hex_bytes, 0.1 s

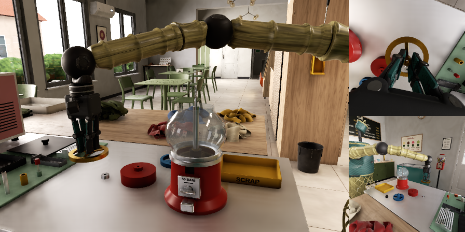R -252 249 691, 1 100 0, -95 1 31, 17. Base. Camera 415, 0 24 97, 100 2 0

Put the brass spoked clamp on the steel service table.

8168249278097EB850EE3800800800
